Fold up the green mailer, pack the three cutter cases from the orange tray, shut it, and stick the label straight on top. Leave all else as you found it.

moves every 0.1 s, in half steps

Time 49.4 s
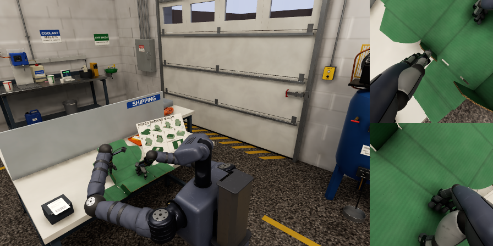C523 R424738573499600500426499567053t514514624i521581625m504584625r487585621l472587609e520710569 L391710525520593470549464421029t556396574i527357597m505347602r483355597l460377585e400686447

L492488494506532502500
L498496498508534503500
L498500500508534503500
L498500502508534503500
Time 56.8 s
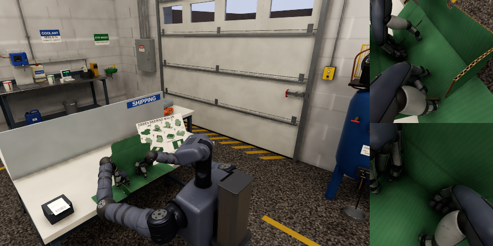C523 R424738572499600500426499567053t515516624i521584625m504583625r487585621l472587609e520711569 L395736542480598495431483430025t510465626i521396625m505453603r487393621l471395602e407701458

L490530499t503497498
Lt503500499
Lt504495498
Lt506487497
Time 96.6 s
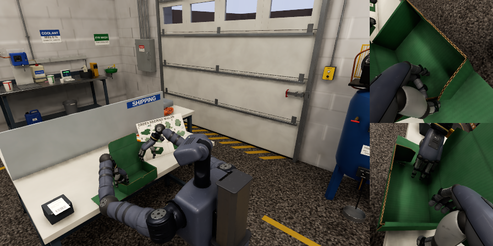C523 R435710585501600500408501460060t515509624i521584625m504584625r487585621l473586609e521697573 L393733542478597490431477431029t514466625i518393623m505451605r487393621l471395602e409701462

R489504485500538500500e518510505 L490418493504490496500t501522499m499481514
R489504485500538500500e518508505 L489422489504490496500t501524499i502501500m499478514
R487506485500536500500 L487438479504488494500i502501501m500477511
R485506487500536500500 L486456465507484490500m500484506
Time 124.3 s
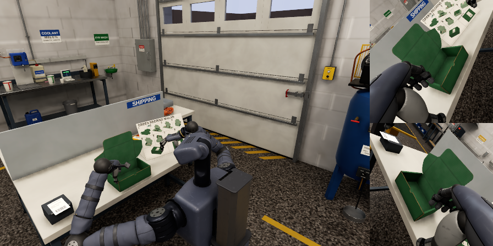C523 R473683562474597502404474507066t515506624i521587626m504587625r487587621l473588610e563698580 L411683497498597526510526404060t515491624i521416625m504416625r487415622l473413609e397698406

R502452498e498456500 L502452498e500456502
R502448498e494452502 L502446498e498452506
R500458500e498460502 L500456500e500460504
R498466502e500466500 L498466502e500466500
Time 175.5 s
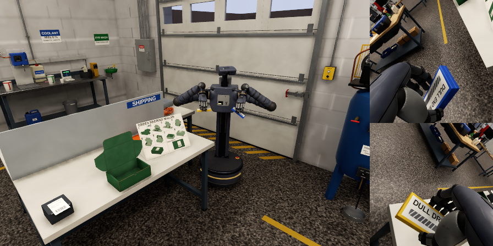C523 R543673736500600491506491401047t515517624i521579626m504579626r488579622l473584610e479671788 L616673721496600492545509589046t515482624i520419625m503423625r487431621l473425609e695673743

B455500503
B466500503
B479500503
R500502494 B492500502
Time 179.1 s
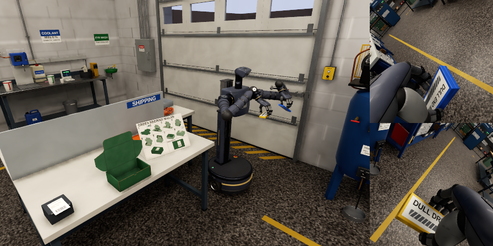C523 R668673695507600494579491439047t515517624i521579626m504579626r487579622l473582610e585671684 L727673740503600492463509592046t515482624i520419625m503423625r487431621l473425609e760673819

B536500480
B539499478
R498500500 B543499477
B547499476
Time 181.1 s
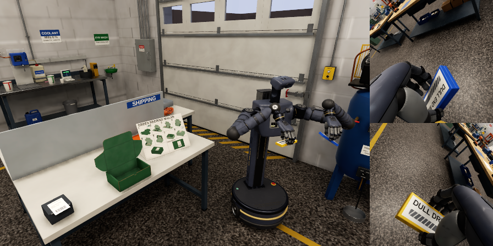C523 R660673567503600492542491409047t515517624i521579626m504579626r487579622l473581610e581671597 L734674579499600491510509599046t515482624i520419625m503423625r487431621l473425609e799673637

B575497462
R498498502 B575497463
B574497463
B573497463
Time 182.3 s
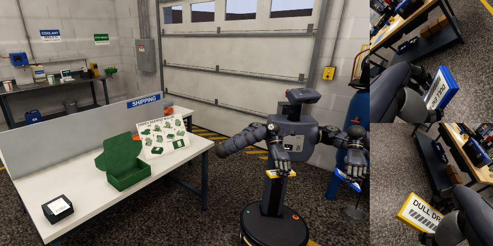C523 R620673486501600491510491401047t515517624i521579626m504579626r487579622l473581610e555671540 L693674473496600492542509590046t515482624i520419625m503423625r487431621l473425609e774673505

B559498470
B557498471
B554498473
B551498475
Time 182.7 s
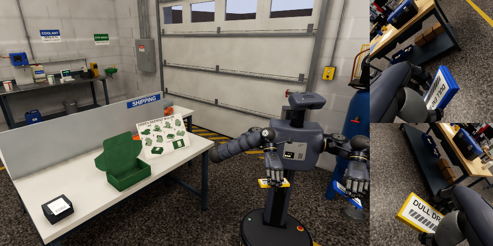C523 R604673467500600491500491400047t515517624i521579626m504579626r487579622l473581610e545671527 L676674448495600493550509586046t515482624i520419625m503423625r487431621l473425609e759673472

B548498477
B545498478
B542499480
B538499483
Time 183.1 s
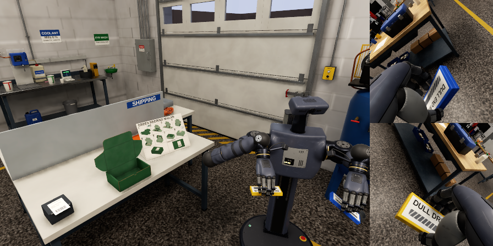C523 R591673453499600491493491401047t515517624i521579626m504579626r487579622l473581610e536671517 L661674429495600493556509582046t515482624i520419625m503423625r487431621l473425609e745673447

R502498500 L504498502 B535499484
B531499486
B527499489
B523499491
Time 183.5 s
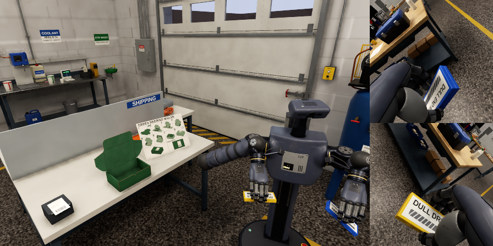C523 R582673445499600492488491401047t515517624i521579626m504579626r487579622l473581610e529671511 L651674417495600493560509580046t515482624i520419625m503423625r487431621l473425609e735673429

B520500493
B516500495
B512500495
B508500495
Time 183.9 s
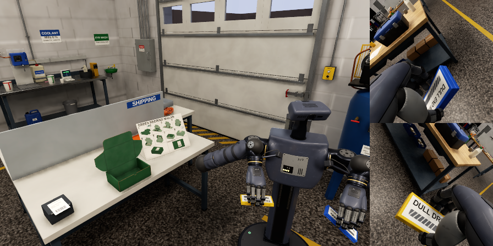C523 R578673440499600492487491401047t515517624i521579626m504579626r487579622l473581610e526671506 L646674411494600493561509579046t515482624i520419625m503423625r487431621l473425609e730673421

B504500496
B502500496
B503500492
B507500486
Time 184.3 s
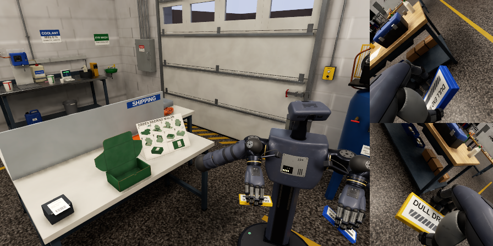C523 R576673440498600491485491401047t515517624i521579626m504579626r487579622l473581610e525671506 L644673411494600493562509578046t515482624i520419625m503423625r487431621l473425609e728673419

B510499479
L494500500 B514499474
R498500502 B517499470
Rr501493499 B520499466
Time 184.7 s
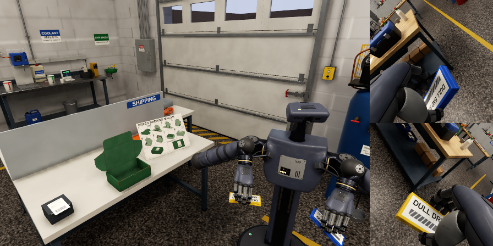C523 R564673442498600492476491403047t515517624i521579626m504579626r487579622l473581610e520671512 L629674407494600494569509572046t515482624i520419625m503423625r487431621l473425609e715673408

B523499461
B527499455
R496500500 B529499450
Lt504459486i500530492 B531498444
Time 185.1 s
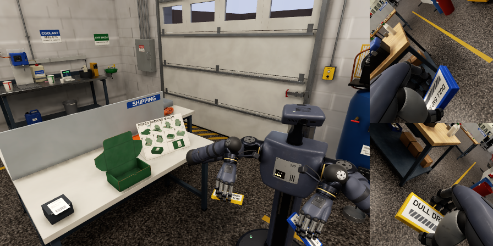C523 R546673446496600492462491408047t515517624i522579626m504579626r488579622l473581610e513671522 L605674401493600495579509561046t514482624i520419625m503423625r487431621l473425609e691673391

L498498502 B534498438
R500498504 B536498435
B538497432
B540497427
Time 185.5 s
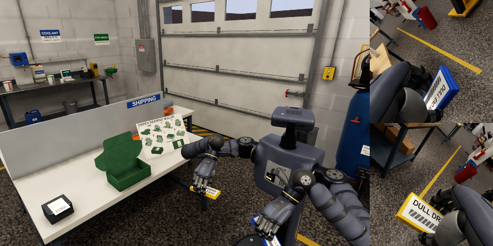C523 R521673458495600493444491418047t515517624i522579626m504579626r488579622l473581610e505671538 L570674401492600497590509543046t514482624i521420625m504423625r487431621l473425609e653673374

B541497425
L498498502 B542497423
B544496420
B545496418
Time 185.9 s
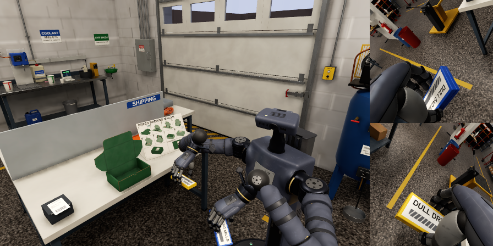C523 R497673477493600494425491434047t515517624i522579626m504579626r488579622l473581610e501671558 L529674410491600499598509519046t514482624i521420625m504423625r487431621l473425609e605673363

B545496419
B545496419
Lt506459486i499529492 B545496419
B545496419
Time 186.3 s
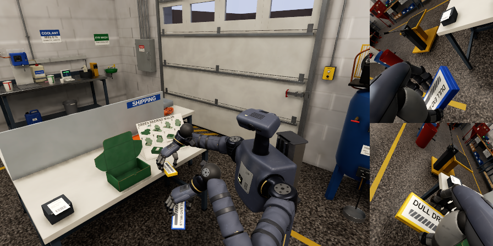C523 R478673499492600496412491452047t515517624i522579626m504579626r488579622l473581610e501671580 L495674427491600501600509497046t514482624i521420625m504423625r487431621l473425609e552673365

B544496420
B544496422
B543496425
B541497428
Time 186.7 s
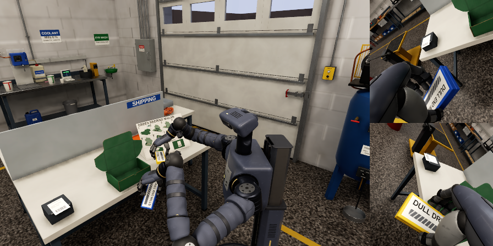C523 R464673532492600498403491479047t515517624i522579626m504579626r488579622l473581610e507671601 L460674458492600503595509469046t514482624i521420625m504423625r487431621l473425609e502673380

B539497431
B538497433
B536497436
B534497442
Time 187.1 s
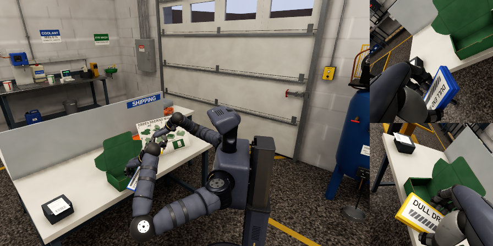C523 R459673559491600500400491500047t515517624i522579626m504579626r488579622l473581610e517671618 L439674488493600505586509449046t514482624i521420625m504423625r487431621l473425609e463673403

B531498447
B529498452
L502498496 B526498457
B523499462
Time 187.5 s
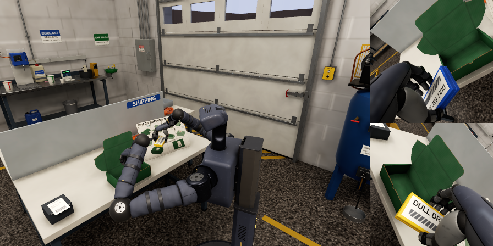C523 R460673580491600501402491516047t515517624i522579626m504579626r488579622l473581610e527671629 L428674512494600506577509436046t514482624i521420625m504423625r487431621l473425609e437673426

L502498498 B520499469
R500498496 B517499472
B514499477
Lt507459486 B511499482
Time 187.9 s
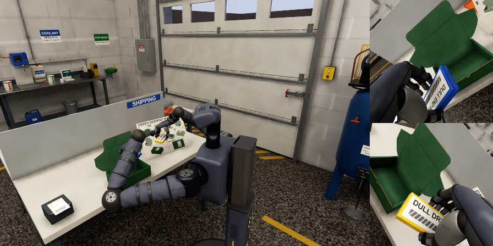C523 R460673591492600502403491525047t515517624i522579626m504579626r488579622l473581610e532671634 L424674526494600506571509430046t514482624i521420625m504423625r487431621l473425609e424673441

L502498496 B507499488
B503499493
hold
Lt503459486
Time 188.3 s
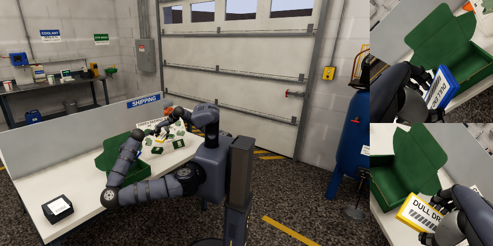C523 R460673592492600502404491526047t515517624i522579626m504579626r488579622l473581610e533671635 L423674528494600507570509429046t517482624i521419625m504423625r487431621l473425609e421673444

hold
L500498502
hold
hold
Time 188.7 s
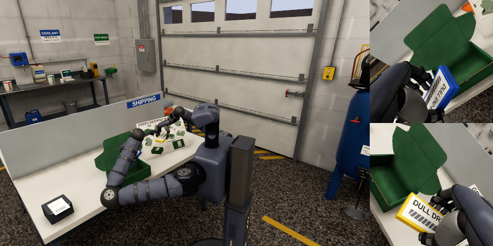C523 R461673593492600502404491526047t515517624i522579626m504579626r488579622l473581610e534671635 L423674529494600506570509429046t516482624i521420625m504423625r487431621l473425609e421673445

hold
R465520486500510498500 L475504490494500504500 B500500500
R426544471500518496500 L449508483490498507500
R408554462500520496500 L435512476488496507500
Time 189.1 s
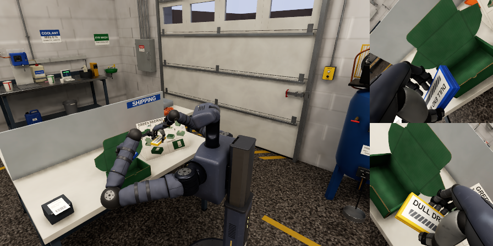C523 R451679589494600503406493535047t515517624i522579626m504579626r488579622l473581610e526673632 L416675526491600501570507429046t516482624i521420625m504423625r487431621l473425609e421673443

R410554462500522496500 L435512476488498507500
R414552464500522498500 L439510478487498509500
R416550467500522498500t505544484r501493499 L443508480485498509500
R414552466498522498500 L441510480485498509500
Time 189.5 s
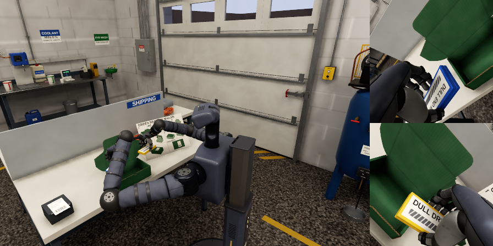C523 R432691581498600503413496550047t516517624i522579626m504579626r488579622l473581610e509676622 L402677521485598490571504429046t516482624i521420625m504423625r487431621l473425609e422673440

R412554466498520498500 L439512478487498509500
R412554464500520496500e438504436 L439512476488498507500
R414552464500522496500e440484434 L441510478488498507500
R414550466500522498500e442482428 L441508480487498509500t503459485
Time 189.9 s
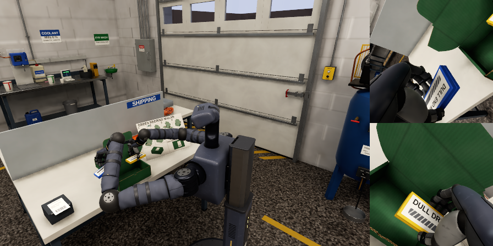C523 R413703574502600503422500563047t517516624i522579626m504579625r488578622l473581610e495676608 L388680516480596481572501430046t516482624i521420625m504423625r487431621l473425609e423673438

R420552469500520500500t502544484e447496422 L445508480487498509500
R445564478500514500500 L463506486
R475576490 L484502493498500504500
R494582498500502502500 L498498500
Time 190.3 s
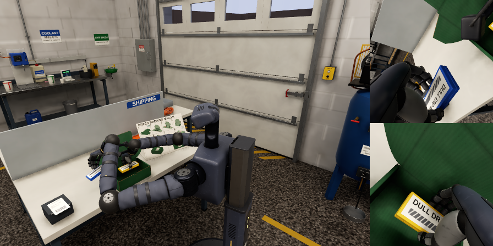C523 R403718570503600503428500569047t517516624i522579626m504579625r488578622l473581610e487679595 L381682513476594476572500431046t515482624i521420625m504423625r487431621l473425609e423672438

R502584502
R502578500
R500568500t501544484e506530496
R500550500e504518498
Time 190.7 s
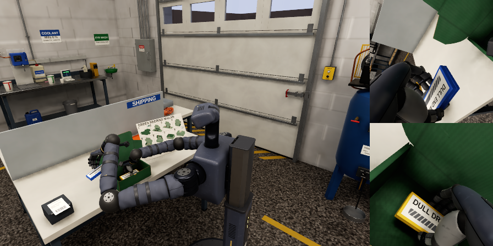C523 R403734570502600503428500569047t516516624i522579626m504579625r488579622l473581610e489688594 L381682513476594476572500431046t515482624i521420625m504423625r487431621l473425609e423672438

R502532500
R502516500
hold
hold
hold
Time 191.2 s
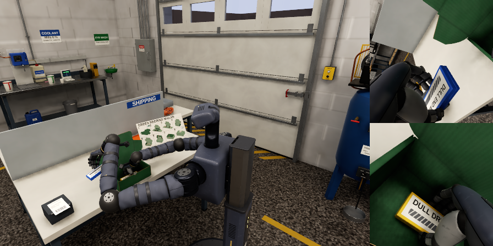C523 R403738570502600502428500569047t516516624i522579626m504579625r488579622l473581610e489689594 L381681513476594476572501431046t515482624i521420625m504423625r487431621l473425609e423672438

hold
hold
R502498500 L502498498
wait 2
Rt501544484
hold
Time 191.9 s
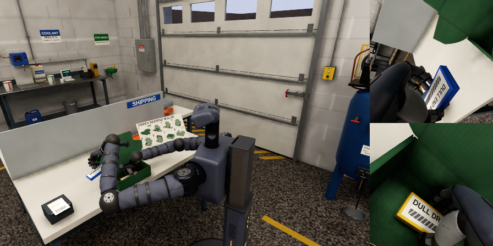C523 R403738570502600502428500569047t516516624i522579626m504579625r488579622l473581610e489689594 L381682513476594476572501431046t515482624i521420625m504423625r487431621l473425609e423673437

Rt500534490i499480496m500489497r500495499
Rt500512498i500493499m500496499r500498500
Rt501499500i500501500m500501500r500501500l500501500
Rt501498500i500502500m500502500r500502500l500503500
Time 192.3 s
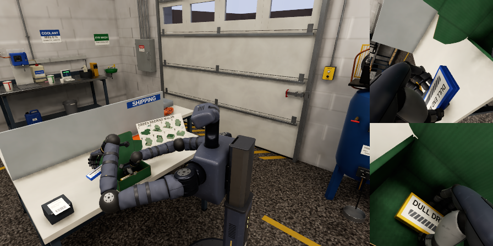C523 R403738570502600502428500569051t516514624i522580626m504580625r488580622l473582610e489689594 L381682513476594476572500431046t515482624i521420625m504423625r487431621l473425609e423673437

Rt500498500i500503500m500503500r500503500l500504500
Rt500497500i500504500m500504500r500504500l500504500
R502500500t499489499i500510500m500509500r500510500l500507499
Rt499492500i500507500m500506500r500506500l500504499
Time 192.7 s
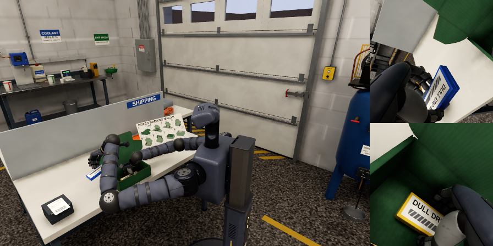C523 R403737570502600503428500569061t516509624i522586626m504585626r488585622l473588609e489689594 L381682513476594476572501431046t515482624i521420625m504423625r487431621l473425609e423672437

Rt499496500i500502500m500502500
hold
R500496500
R500476500t500501500
R500452500
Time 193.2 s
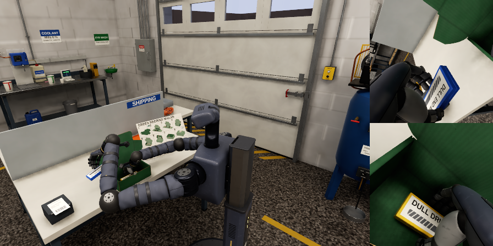C523 R403736570502600503428500569068t515505624i522588626m504588626r488588622l473590609e489689594 L381682513476594476572500431046t515482624i521420625m504423625r487431621l473425609e423673437

R502430500
R502416500
R500408500e490448503
R500412500
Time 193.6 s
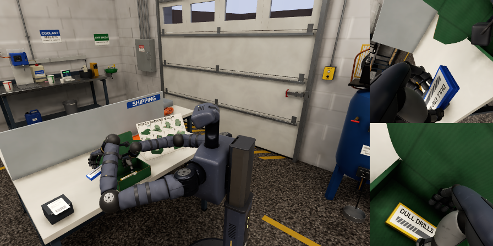C523 R403718570502600502428500569067t515506624i522588626m504588626r488588622l473590609e488680596 L381682513476594476572500431046t515482624i521420625m504423625r487431621l473425609e423673437

R502444500
hold
hold
hold
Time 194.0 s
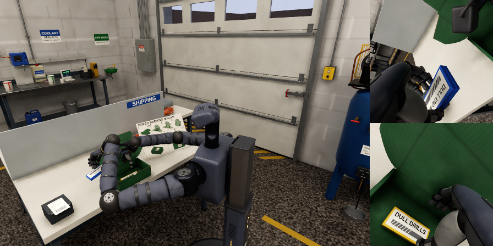C523 R403711570502600502428500569067t515506624i522588626m504588626r488588622l473590609e487676596 L381682513476594476572500431046t515482624i521420625m504423625r487431621l473425609e423673437

R500500500
R506494502500498500500
R535474516502486504500
R566452532501472508500
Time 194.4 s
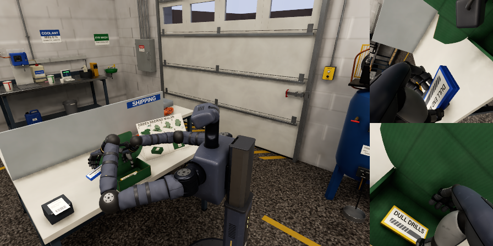C523 R406709571501600503425498566067t515506624i522588626m504588626r488588622l473590609e489676600 L381682512476594476572501431046t515482624i521420625m504423625r487431621l473425609e423673437

R584442541501466510500 L504496502
R586440540501466510500
R584440537501464508500e581486581
R582440537501464508500e587482576
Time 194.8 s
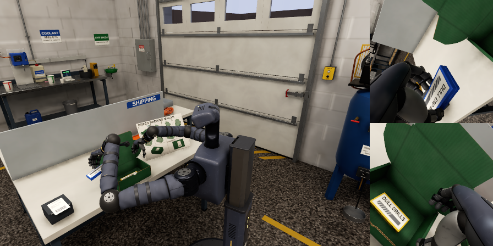C523 R423696580492600504411491545067t515506624i522588626m504587626r488588622l473590609e506675620 L381681513476594476572501431046t515482624i521420625m504423625r487431621l473425609e423673438

R582440539501464510500
R584440539499464508500
R586440540499466508500
R582442537501466510500 L502500502498500500500
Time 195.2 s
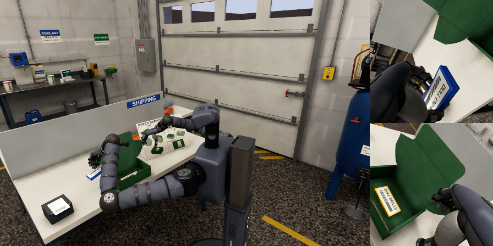C523 R441683588484599502403484520067t515506624i522588626m504587626r488588622l473590609e527673633 L381681513476594476572501431046t515482624i521420625m504423625r487431621l473425609e423673438

R572448533501468508500 L507506512498500502500
R562456530502474506500 L514512531498500504500
R545470521500482504500 L524524560496500504500
R527480514500488502500 L533532582494500506500e488506569
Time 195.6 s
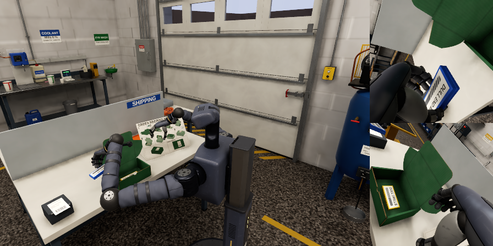C523 R454674594478598499402478501067t515506624i522588626m504587626r488588622l473590609e544672638 L384684520474593474572500431046t515482624i521420625m504423625r487431621l473425609e421674444

R519486511500490502500 L538538593492500507500e489504579
R519488511500492502500 L540540593494500508500
R519488509500492502500 L540538593494500508500
R519484509500492502500 L538536591494500508500
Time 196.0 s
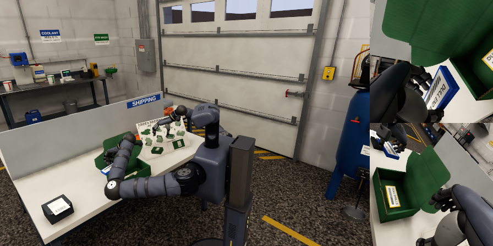C523 R458671596477597498403477494067t515506624i522588626m504587626r488588622l473590609e550671639 L392693540470590468572500431046t515482624i521420625m504423625r487431621l473425609e420676462

R519486509500492502500 L538538591494500506500
R519484509500492502500 L540540591494500506500
R519486509500492502500 L540538593494500508500e522506594
R519486509500492502500 L538540589494500508500e526502588
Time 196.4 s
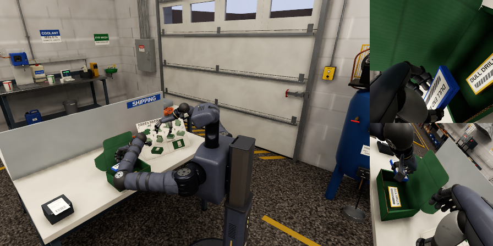C523 R462667599475597497404475488067t515506624i522588626m504587626r488588622l473590609e555671639 L401702560466586463572500431046t515482624i521420625m504423625r487431621l473425609e423678483

R518488507500494502500 L531546572496502506500
R512492505500496502500 L523558550498502504500
L510572525
R500498498 L502580506
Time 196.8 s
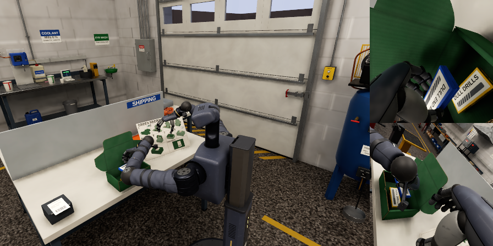C523 R465666600474596496405474485067t515506624i522588626m504587626r488588622l473590609e558670640 L406715572463584461572500431046t515482624i521420625m504423625r487431621l473425609e428683494

L498576498500500500500
L500566498t503459486
L502550500
L502534500e502512498
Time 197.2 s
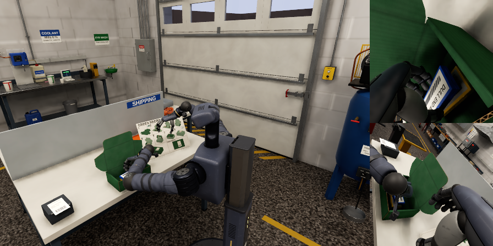C523 R465666600474597496405474485067t515506624i522588626m504587626r488588622l473590609e558670640 L405730572463584461572500431046t514482624i521420625m504423625r487431621l473425609e430691493

L502516500e500502500
hold
hold
hold
L500500500t503468491i500522495m501509498
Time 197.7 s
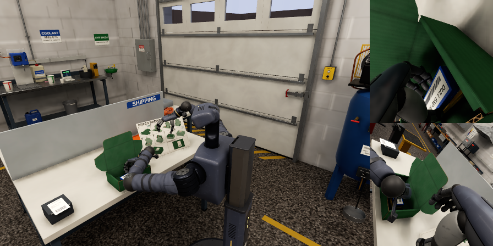C523 R465666600474597496405474485067t515506624i522588626m504587626r488588622l473590609e558670640 L406732572463584461572500431046t514482624i521420625m504423625r487431621l473425609e430691493

Lt501489498i500508499m500503499
Lt500501500i500499500m500499500r500499500l500499500
Lt500502500i499498500m499498500r500498500l500497500
Lt500503500i499497500m500496500r500496500l500496500
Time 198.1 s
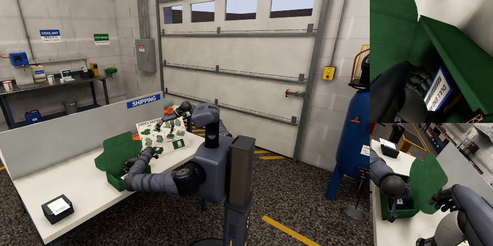C523 R465666600474597496405474485067t515506624i522588626m504587626r488588622l473590609e558670640 L405732572463584461572500431049t514484624i521417625m504422625r487430621l473424609e430691493

Lt500504500i500496500m500495500r500495500l500495500
Lt500512500i500490500m500489500r500485501l500490500
Lt501509500i500493500m500493500r500486501l500492501
Li500499500m500497500
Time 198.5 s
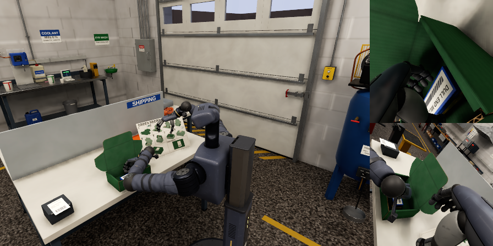C523 R465666600474597496405474485067t515506624i522588626m504587626r488588622l473590609e558670640 L406732572463584461572500431068t514494624i521409625m504412625r487416622l473413609e430691493

Lt501501500i500504500l500499500
L500494498t500499500l500498499
L500472498t500499500r500499500
L500444500
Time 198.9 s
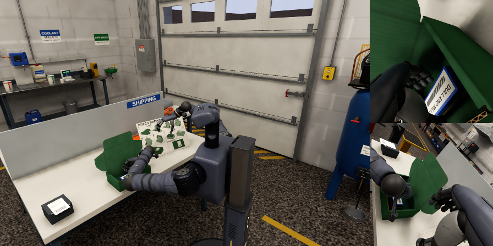C523 R465666600474597496405474485067t515506624i522588626m504587626r488588622l473590609e558670640 L406729572463584461572500431066t515494624i521412625m504413625r487413622l473411609e430690493

L500416500
L500400496502500500500
L508402474508506497500e478458471
L513414449513514491500e468468434
